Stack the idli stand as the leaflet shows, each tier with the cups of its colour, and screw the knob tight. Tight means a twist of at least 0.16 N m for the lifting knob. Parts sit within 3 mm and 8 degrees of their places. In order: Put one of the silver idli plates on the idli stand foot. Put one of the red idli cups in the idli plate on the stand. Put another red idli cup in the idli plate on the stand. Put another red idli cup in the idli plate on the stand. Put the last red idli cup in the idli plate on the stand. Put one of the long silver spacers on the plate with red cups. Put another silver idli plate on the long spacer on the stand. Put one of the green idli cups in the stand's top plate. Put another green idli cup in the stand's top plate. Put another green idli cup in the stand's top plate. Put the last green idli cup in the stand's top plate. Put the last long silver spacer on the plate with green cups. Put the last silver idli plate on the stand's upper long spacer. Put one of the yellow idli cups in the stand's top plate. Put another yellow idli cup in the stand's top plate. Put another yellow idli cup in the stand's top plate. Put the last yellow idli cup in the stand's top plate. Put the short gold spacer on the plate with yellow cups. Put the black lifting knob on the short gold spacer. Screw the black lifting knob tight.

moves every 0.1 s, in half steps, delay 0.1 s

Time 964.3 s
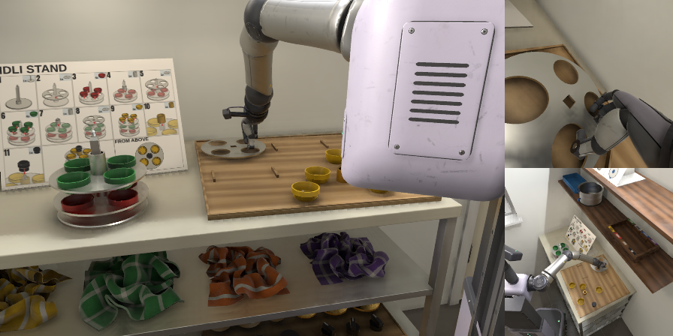C521 R499594535500600500483500599023t513515591i514563592m505537562r491534555e509504453

Rt500502500i500495500
Ri500495500
R501496496t500502500i500495500
Rt501504500i501495500
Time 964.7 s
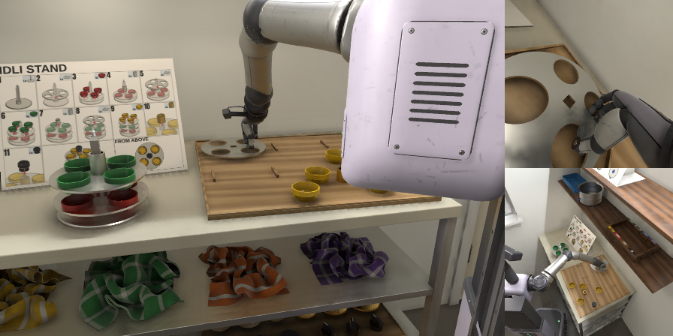C521 R499594535500600499483501599017t513518591i514557592m505537562r491534555e508505452

Rt501504500i500500499
Rt500500499i500499499
R500498498t500507497i501491496m500500499r500500499
Rt501515494i503484492m500500497r500500497
Rt502520491i504480489
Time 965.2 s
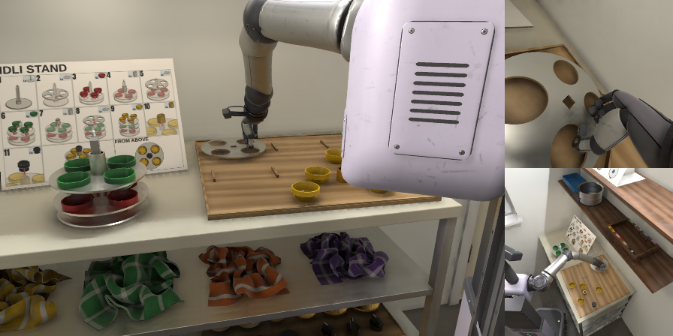C521 R499593534500600499483501599015t514519591i514556592m505537562r491534555e508505452

Rm500500497r500500498
Rt502521490m500500497r500500498
Ri504479488r500500498
Rm500500497r500500498
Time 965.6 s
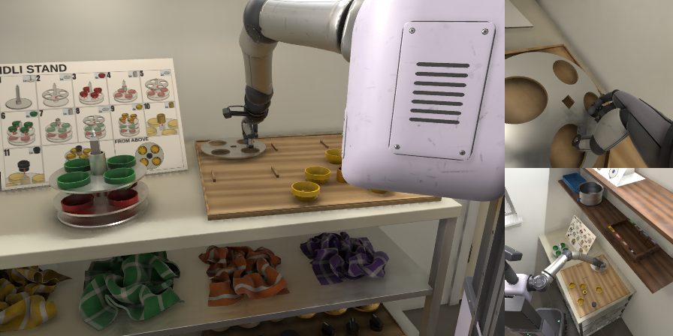C521 R499593534500600499483501599014t514520591i515556592m505537558r491534552e508505452

hold
Rm500500498r500501498
Rm500500498r500501498
Rr500499505
Rr500500507
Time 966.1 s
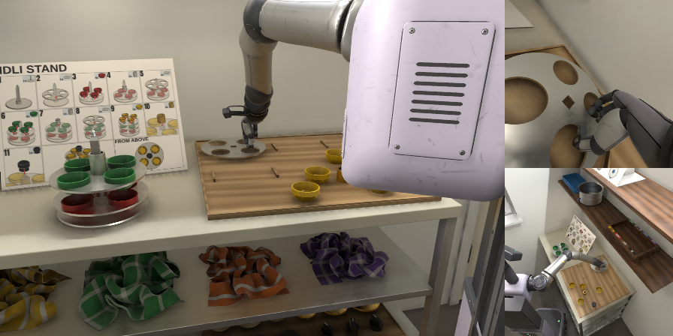C521 R499593534500600499483501598014t514520592i514556592m505537554r491534549e508505452

Rr499500507
Rr499501507
Rr499501507
Rr500502508
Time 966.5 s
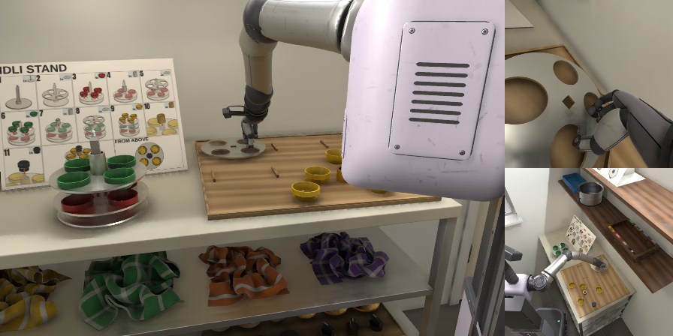C521 R499593534500600499483501598014t514520592i514556592m505537554r491534559e508505452

Rr500503508
Rr500504508
Rr500504507
hold
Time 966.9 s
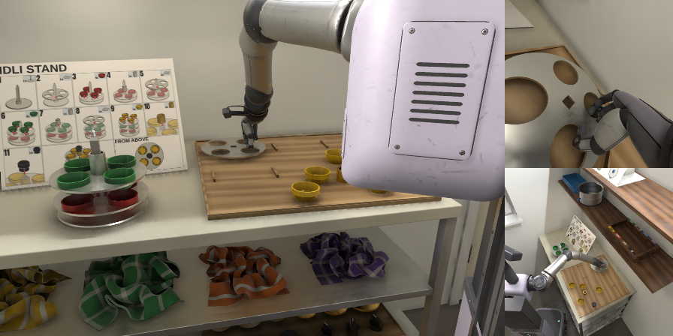C521 R499593534500600499483501598014t514520592i514556592m505537554r491538569e508505452

hold
Rr501494500
hold
Rr501494500
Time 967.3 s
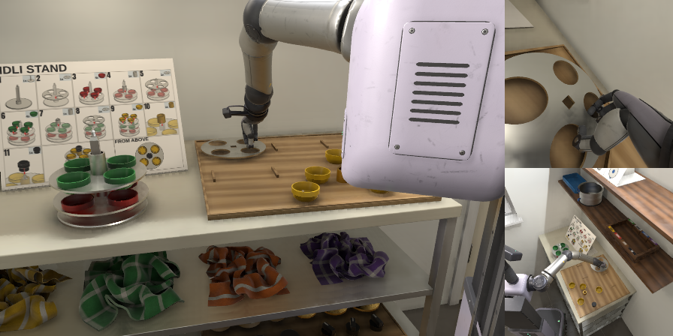C521 R499593534500600499483501598014t514520592i514556592m505537554r491536572e508505452

Rr501494500
Rr500496501
Rr500497502
hold
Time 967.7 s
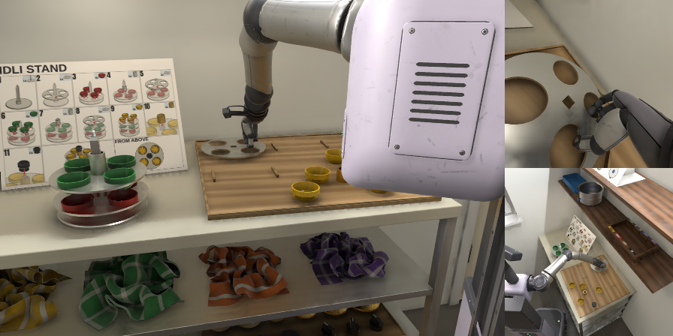C521 R499593534500600499483501598014t514520592i514556592m505537554r492529574e508505452

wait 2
R502496498500500508500
R504492499499500516500
R504488499497502522500
R504484499497502522500
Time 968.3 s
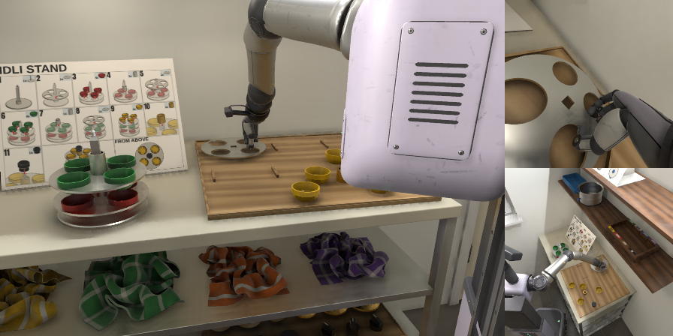C521 R499593534495600498483501598014t514520592i514556593m505537554r492529575e511503454

R502472498496500518500
R501462496
R500452498
R501448496
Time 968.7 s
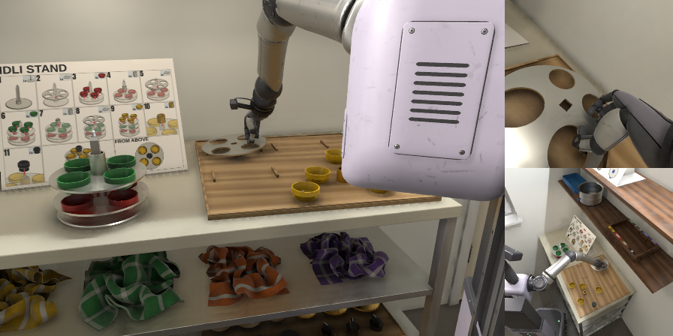C521 R499589535487599497483501599014t514520592i514555593m505537554r492529575e517497457

R500448498
R500450498
R500464498r500500505
R502476498r500501505
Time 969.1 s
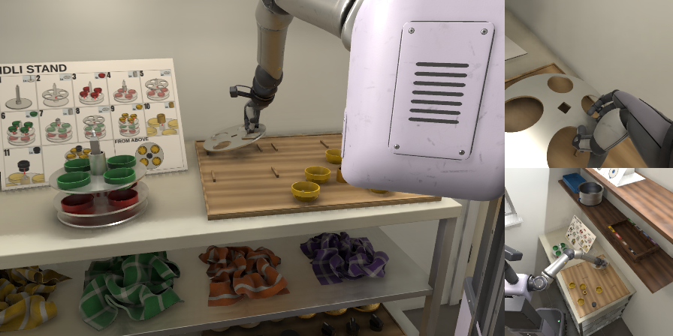C521 R499581535486599497483501598014t514520592i514555593m505537554r492528574e516492455

Rr500502506
Rr500503506
R501496496r499504507
Rr499505507
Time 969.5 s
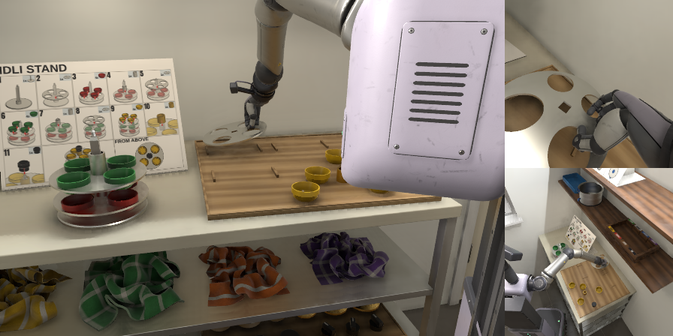C521 R499580535486599497483501598013t514520592i514555593m505537554r492528580e516491455

hold
hold
hold
R499464494502494500500
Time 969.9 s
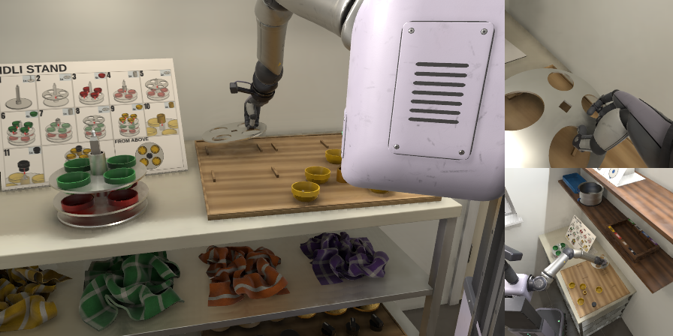C521 R499580534486599497483501598013t514521592i514555593m505537554r492531583e516490455

R499430487502486502500
R495398476502470502500e517428477
R492386461499452504500
R483388445497434504500
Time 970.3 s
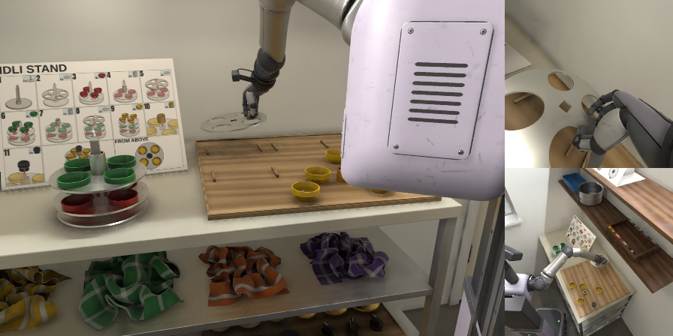C521 R498570533486599496473500596013t514521592i514555593m505537554r492531584e517484453

R475396433497420504500
R465408421497412504500
R457418413497410504500e528452481
R445430409497412504500e514466481
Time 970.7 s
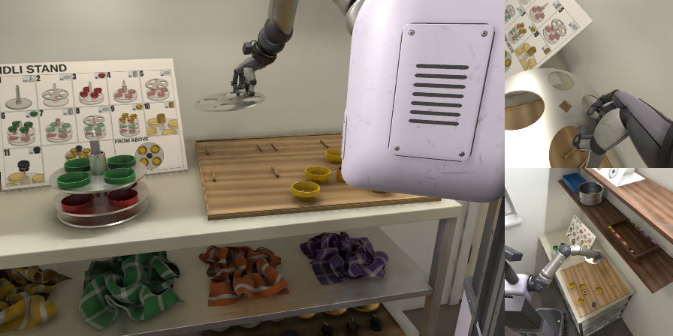C521 R494554522488599489436500577013t514521592i514555593m505537554r492531584e524472449

R436440405495416503500e502476482
R428450405495422503500e493484482
R422458404495430503500e483490482
R420466406495436503500
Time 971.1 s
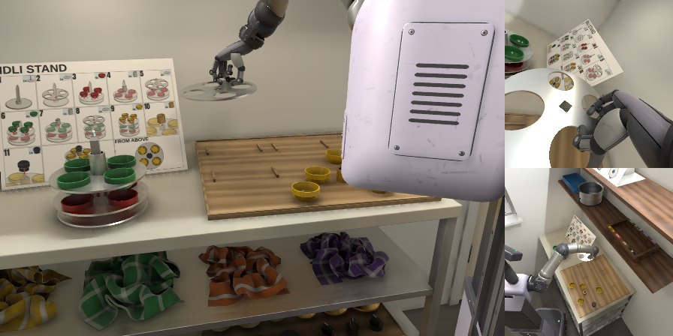C521 R484544508493598483408500540013t514521592i514555593m505537554r492531584e525466445

R414472404494444501500
R411478408494450501500
R409482409494456501500
R408488411496462501500
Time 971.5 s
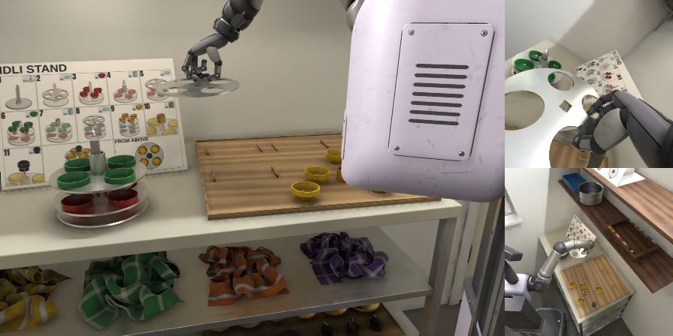C521 R470540493498598479400500510013t514521592i514555593m505537554r492531584e521465442

R408492413496466501500e452514474
R405494415496470501500
R403498416496474501500
R403502416496478501500
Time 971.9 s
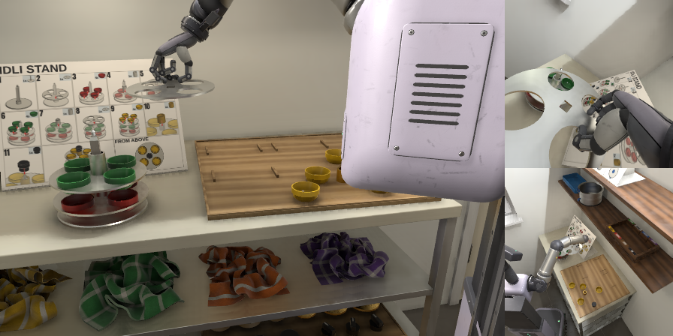C521 R455539479502597477400500491013t514521592i514555593m505537554r492531584e514467437

R403508418496482499500
R405512419496484499500
R404518421496486499500
R406528423
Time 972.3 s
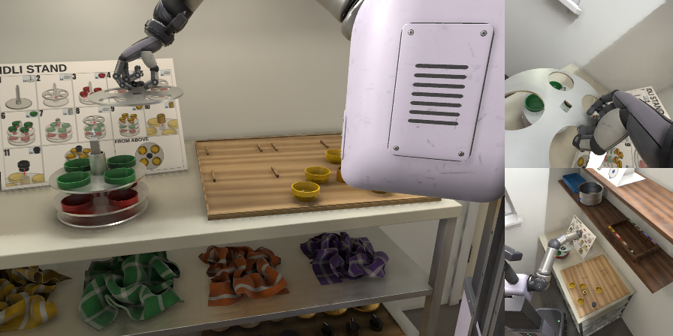C521 R439541467506597475402501480013t514521592i514555593m505537554r492531584e506471433

R410540430498492502500e446560476
R428552444e452560484
R447558458498496502500
R470544475
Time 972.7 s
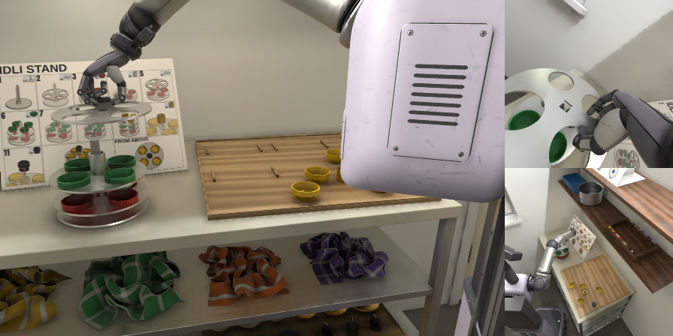C521 R425548456507596474403500476013t514521592i514555593m505537554r492531584e498480430

R488524487
hold
hold
hold
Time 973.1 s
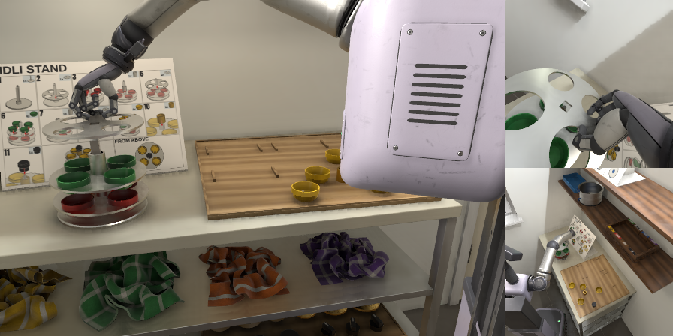C521 R423553454506596474403500475013t514521592i514555593m505537554r492531584e495485430

hold
hold
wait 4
R499502496504500503500
R495508493505500503500
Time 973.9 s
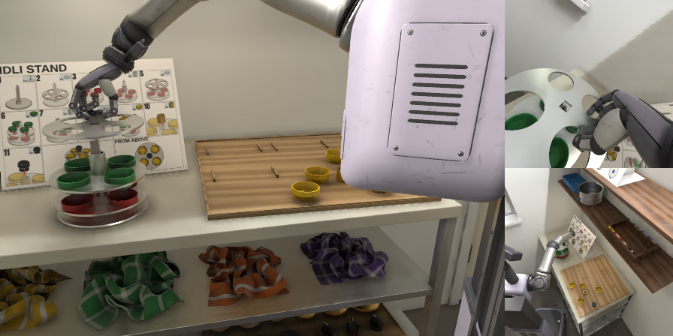C521 R423553454506596474403500475013t514521592i514555593m505537554r492531584e495485430

R495516493505500503500
R497522493504500503500
R501524496
R502520498
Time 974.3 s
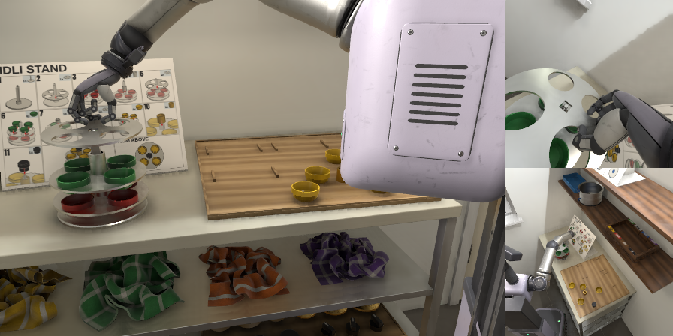C521 R422556454505597476403499475013t514521592i514555593m505537554r492531584e495485429

R502516498
R501516496
R501526496
R501534496
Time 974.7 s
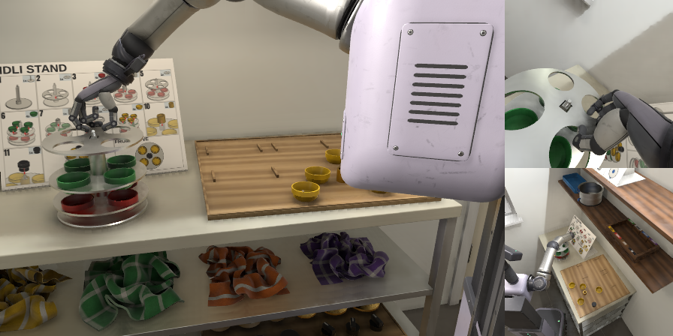C521 R422559454504597477403498475013t514521592i514555593m505537554r492531584e494487430

R502536498496500499500
R502530498492500498500
R502520498
hold
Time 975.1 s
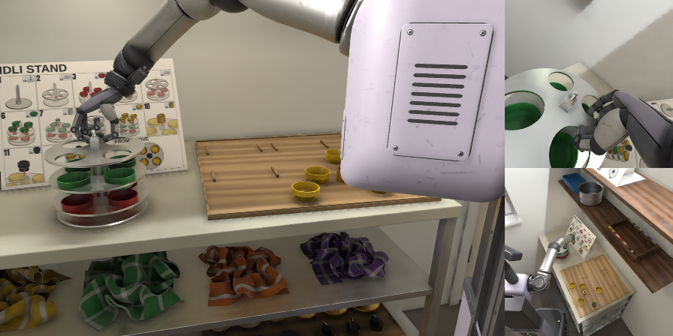C521 R422565454505597474403498475013t514521592i514555593m505537554r492531584e494491431

hold
hold
hold
Rt501511495i502489494r500499500
Rt500500499i500499500r500501500
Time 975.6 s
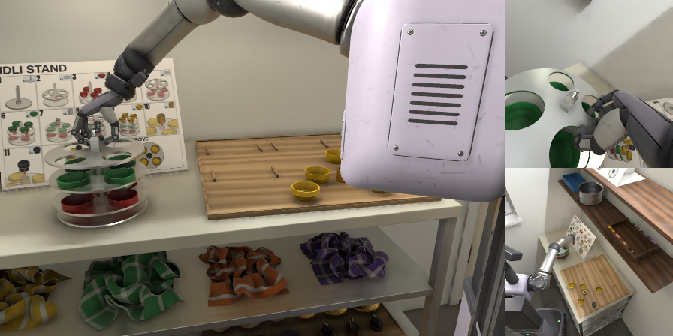C521 R422566454505596473403498475013t514521592i514555593m505537554r492531584e494493432

R501494496t500498500i500502500r500501500
Rt500497500i500503500
R501494496t499495500i499507499m500500501r500499497
R502492498t499492500i499510499m500500504r501497484
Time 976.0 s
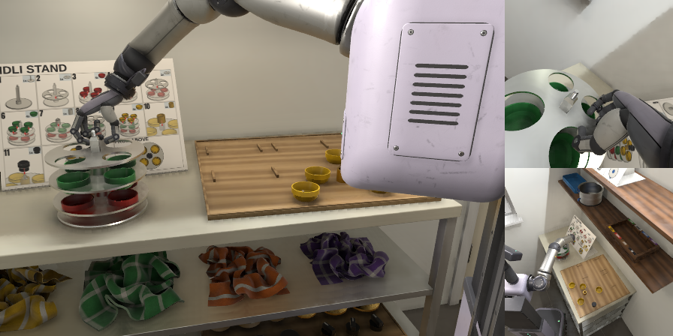C521 R422566453505596473403498475017t514518592i514558593m505537554r492532584e494493432

R502482498t499495499m500499506r500499479
R502470498t500498499i500504499m500500505r500501481
R501442496i500500499m500500504r499503488
R509420498m500500503
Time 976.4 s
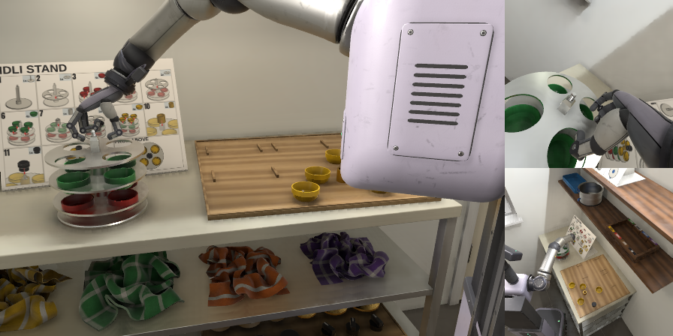C521 R422563454505596473403498475026t513513591i513566592m505536560r492531561e494491432

R552426507504496501500m500500502e527422487
R605450516506494501500r500501498
R648482525510490502500
R668504527510488502500
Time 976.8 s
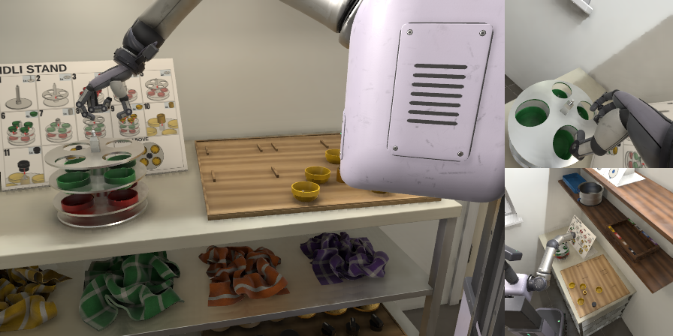C521 R431553455505597475404498474026t514513591i513566592m505536562r491533556e498480430

R674518526512488502500e579426525
R675526524510488502500e580442529
R675530524512486502500e581454533
R677532525510486500500e582466538
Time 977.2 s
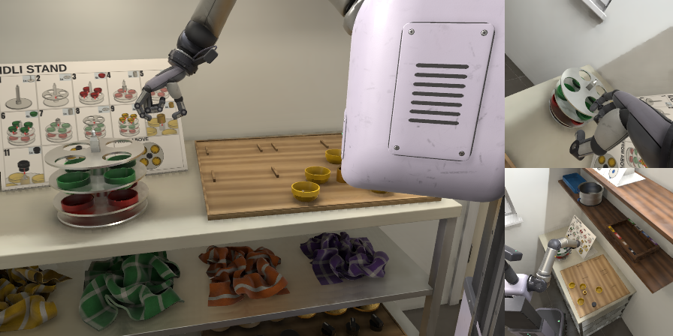C521 R458556460504598481405498468026t514513591i513566592m505536562r492533555e510467434

R676536527512486500500e583474542
R674538528510486502500e581484542
R674540528512486502500e581492543
R674542528512486502500e579502543
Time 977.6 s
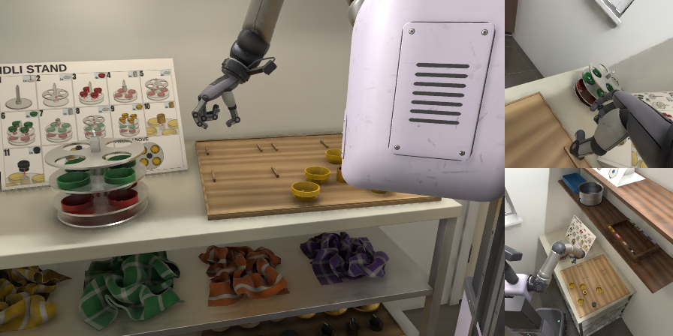C521 R486561465503599488408498461026t514513591i513566592m505536562r492533555e524462440

R672544526512486502500e579508543
R672546528512486502500e577518543
R670550527512486502500e575526544
R666554527510486502500e570536545
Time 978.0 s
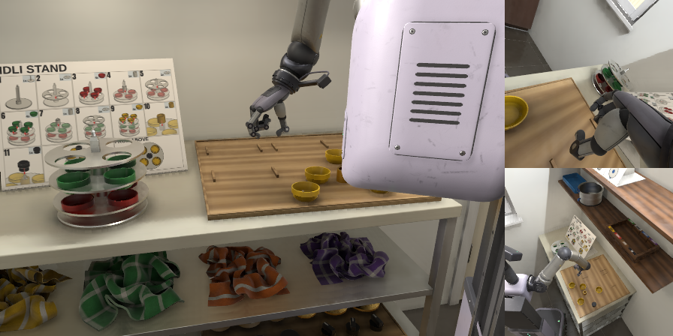C521 R513568471502600494411499454026t514513591i513566592m505536562r492533555e537462447

R647556522510486502500e562542546
R619556517508488502500e551546541
R576540510
R538524504
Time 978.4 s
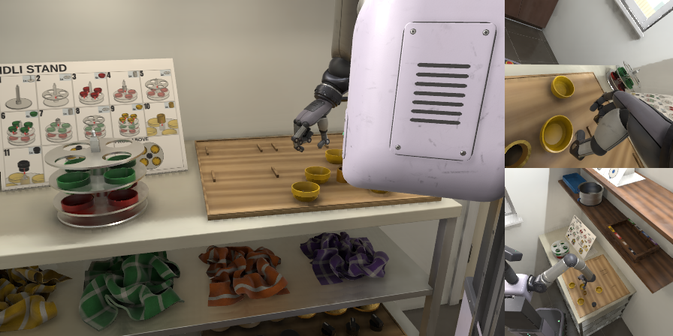C521 R536577474500600499415499448026t514513591i513566592m505536562r492533555e548468454

hold
hold
R500498498
hold
R500498498
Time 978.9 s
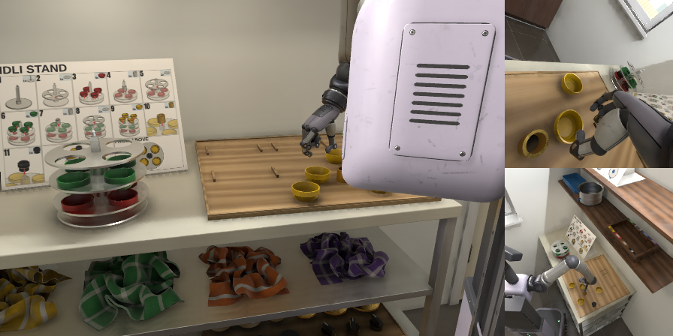C521 R539579475500600500415500447026t514513591i513566592m505536562r492533555e550471456

hold
hold
hold
hold
R498500500
R496500499
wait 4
Rt500499503i500503504m500500504
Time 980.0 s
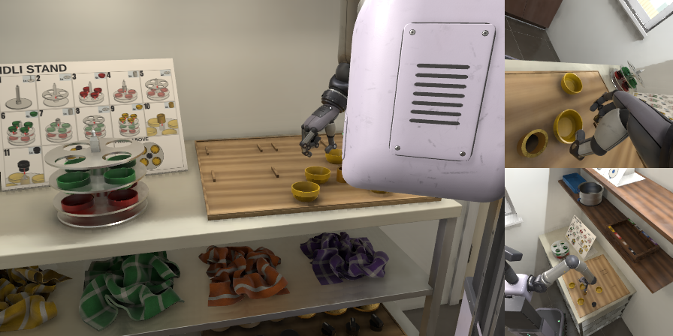C521 R539580475500600500415500447026t514513591i513566592m505536562r492533555e550471456

Rt501493509i501510511m499504519
Rt502485512i503518512m499523536
Rt499480509i504518508m500544537
Rt499485504i505509503m501546522
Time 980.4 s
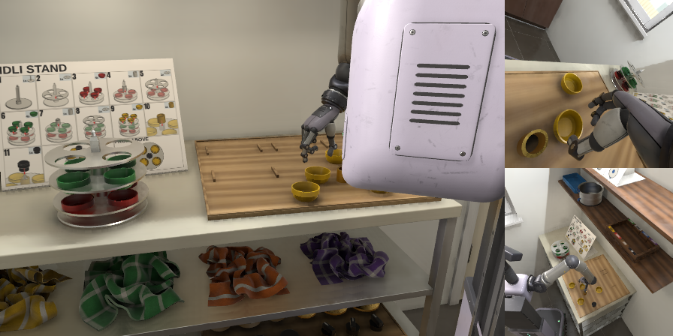C521 R539580475500600500415500447051t515502602i515582604m504548592r492533555e550471456

Rt498493500i504504500m501531506
Rt499497499i503502500m501515499
hold
hold
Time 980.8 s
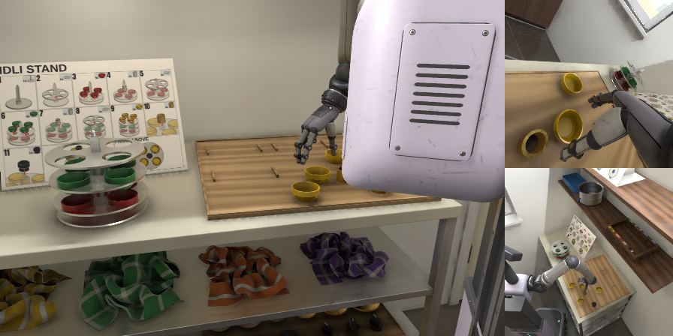C521 R539579475500600500415500447081t513490603i520589604m505589605r492533555e550471456

R500516498t500509501i500495501m500495500
R502534498
R502548498t500507501i500494501m500494501
R500548500i500495500m500494500
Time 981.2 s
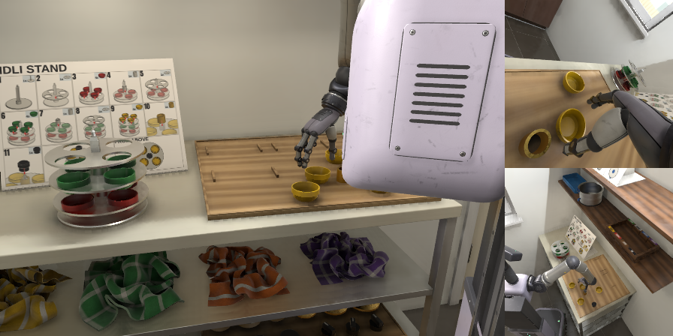C521 R539583475500600500415500447075t513498604i520584605m505585605r492533555e551472457

R498534500t500508501i500497501m500496500
R498516498t499500500i500498500
Rt500498500
hold
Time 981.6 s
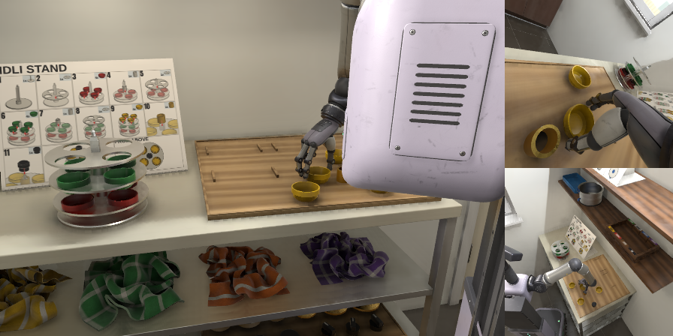C521 R539588475500600500415500447067t512501605i520580606m505580605r492533555e552477460

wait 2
R500500498t500504500i500496500m500495500
hold
R498502498i500496500m500495500
Rt500503500i500496500m500496500
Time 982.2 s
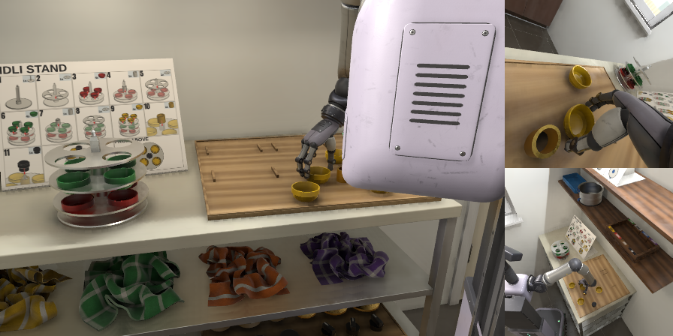C521 R539588475500600500415500447063t513501605i520576606m505577605r492533555e553477460

Rt500503500
Rt500503500m500498500
R500496498m500498500
R500490498t501516499i500493500m500492499r500501498
R500472498t502529496i499486499m500486497r500500497
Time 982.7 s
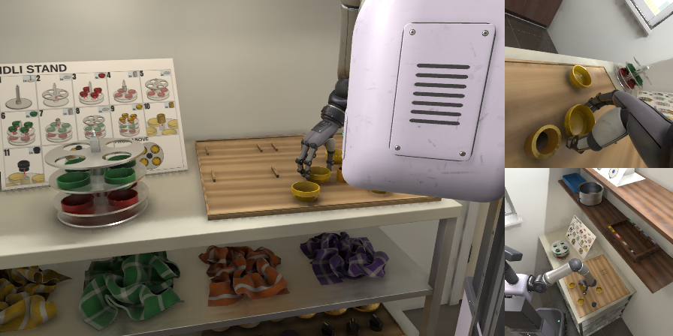C521 R539588475500600500415500447056t513504605i520573606m505573605r492533555e553477460

R498454498t502531495i499485499m500484497
R498438498t501525496m500485498r500500498
R498434498t500518498i499490499m500489498r500500498
R500450498t500513499i499493499m500492499r500500498
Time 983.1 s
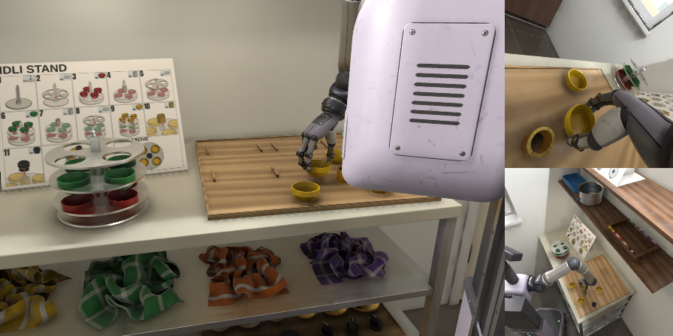C521 R539583475500600500415500447052t513507605i520571606m505571605r492534552e551473457

Rt500510499i499495499m500494499r500500498
Rt500507500i500497500m500496500r500500498
Rt500506500i500498500m500497500r500501498
R498498500t500504500i500499500r500501499
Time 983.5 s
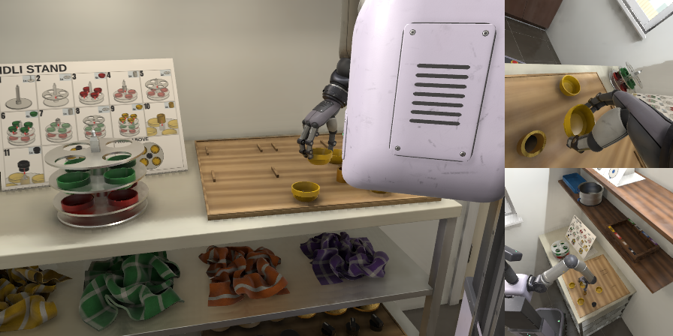C521 R539577475500600500415500447053t513505605i520571605m505571605r492534550e550469454

Rt500503500m500498499r500501501
R493474496t500502500i499499500r500500502e486484489
R485432493t500503500r500500502e475456462
R462392484500498500500t501505500m500497500r500500502e461430433
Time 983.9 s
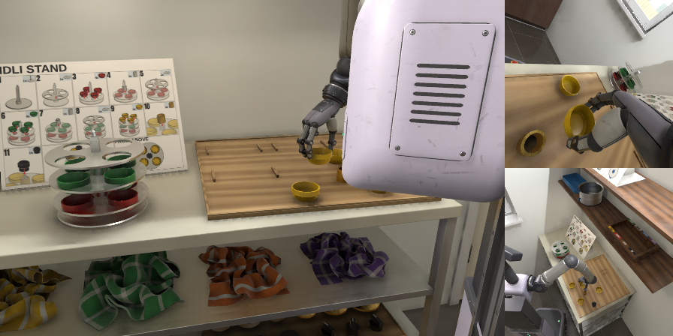C521 R539576475500600500415500447055t512504604i520571605m505572605r492535550e550468454

R430370471500496500500t501508500i500498500r500500501e453418411
R396374458500494500500i500497500m500496500r500500499e445422401
R368392448500492500500t500506500e441436402
R351418442500490500500t500504500i500498500m500497500e439456412
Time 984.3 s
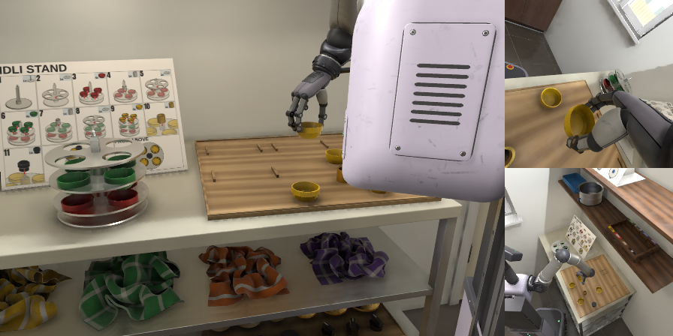C521 R530558472500600500416500446054t513505604i520572605m505572605r492535551e543456442

R339440438500490500500t500503500i500499500e438472424
R334458435500490502500m500498500r500500501e436486436
R328472431500490502500t500502500r500500502e433498447
R326484431500490502500e429508457
